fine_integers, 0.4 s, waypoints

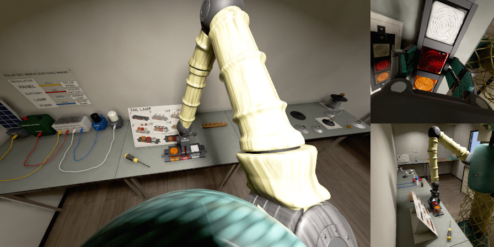R 562 -201 68, 1 0 -100, -97 24 -1, 78. Base. Head -22 46. Camera 125 -31 806, 64 -26 -72, -37 -93 0
56160,-20097,6821,-19372,24682,-84,7757,0,0,0,-3834,8040

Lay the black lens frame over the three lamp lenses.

56252,-19943,6494,-19385,24677,-84,7255,-4,0,-3,-3824,8040
